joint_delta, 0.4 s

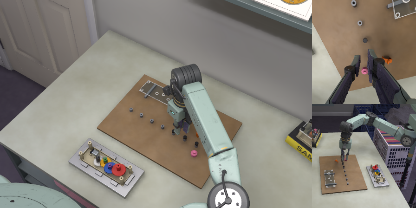R joints 35 103 -82 94 -76 97 -20, 736 125 89, -1 0 -100, 99 -17 -1, 15. Torso joints 600. Base. Camera 148 -277 1148, 46 40 -80, 66 -75 1

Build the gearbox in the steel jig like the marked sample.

R492490471399473497459500 B500500500
